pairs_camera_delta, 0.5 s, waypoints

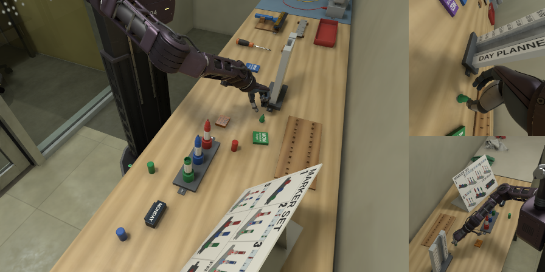R 214 -111 978, 27 86 44, 74 -48 47, 29, tips 13 19 104, 20 61 105, 6 61 105, -8 34 55, -18 33 50. Base. Camera 695, 2 -69 -73

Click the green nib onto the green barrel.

position x=+11 y=+36 z=+18 rotation rx=+0.0 ry=+0.0 rz=+0.0 grip=-11 thumb thumb_x=+0 thumb_y=+6 thumb_z=+0 index index_x=+0 index_y=-8 index_z=+1 middle middle_x=+0 middle_y=-7 middle_z=+1 ring ring_x=+0 ring_y=+0 ring_z=+1 little little_x=+0 little_y=+1 little_z=+0 | base forward=+0 left=+0 turn_left=+0.0
